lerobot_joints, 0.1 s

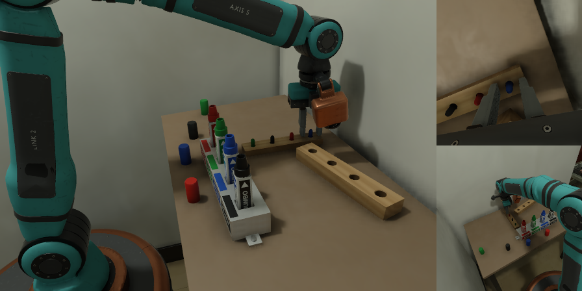R joints 9 9 105 0 66 105, 715 -105 33, 0 0 -100, 91 -40 0, 30. Camera 266 -667 402, 29 82 -49, 92 -38 -9
{"j1.pos": 9.1, "j2.pos": 9.2, "j3.pos": 104.5, "j4.pos": -0.1, "j5.pos": 66.1, "j6.pos": 104.8, "grip.pos": 27}

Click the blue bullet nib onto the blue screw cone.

{"j1.pos": 9.1, "j2.pos": 9.2, "j3.pos": 104.5, "j4.pos": -0.1, "j5.pos": 66.2, "j6.pos": 104.8, "grip.pos": 0}
